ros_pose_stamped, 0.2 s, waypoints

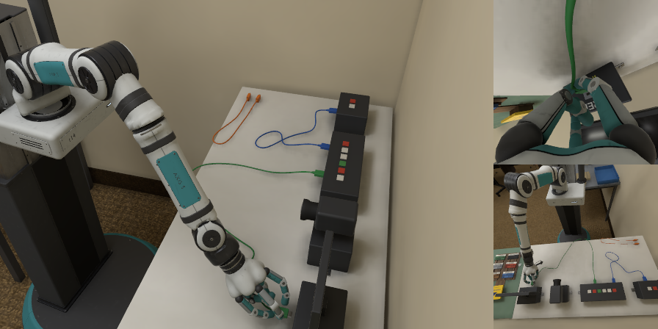R 785 -191 39, 64 -5 -77, 77 9 63, 48, tips 0 28 100, 8 -2 146, 20 28 147, -20 28 147, -9 -2 146. Base. Camera 950 -763 1012, -28 70 -66, 93 37 0
pose: {position: {x: 0.7850, y: -0.1913, z: 0.0394}, orientation: {x: 0.641, y: 0.689, z: 0.211, w: 0.265}}
gripper: {position: 0.0484}
thumb: {thumb_x: 0.0000, thumb_y: 0.0279, thumb_z: 0.1004}
index: {index_x: 0.0078, index_y: -0.0019, index_z: 0.1462}
middle: {middle_x: 0.0201, middle_y: 0.0277, middle_z: 0.1467}
ring: {ring_x: -0.0203, ring_y: 0.0278, ring_z: 0.1466}
little: {little_x: -0.0089, little_y: -0.0017, little_z: 0.1462}
base: {forward: 0.0000, left: 0.0000, turn_left: 0.000}

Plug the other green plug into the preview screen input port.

pose: {position: {x: 0.7862, y: -0.1916, z: 0.0434}, orientation: {x: 0.641, y: 0.689, z: 0.211, w: 0.265}}
gripper: {position: 0.0485}
thumb: {thumb_x: 0.0000, thumb_y: 0.0275, thumb_z: 0.1000}
index: {index_x: -0.0116, index_y: 0.0010, index_z: 0.1337}
middle: {middle_x: 0.0201, middle_y: 0.0278, middle_z: 0.1467}
ring: {ring_x: -0.0202, ring_y: 0.0273, ring_z: 0.1460}
little: {little_x: 0.0103, little_y: -0.0008, little_z: 0.1336}
base: {forward: 0.0002, left: -0.0002, turn_left: 0.000}
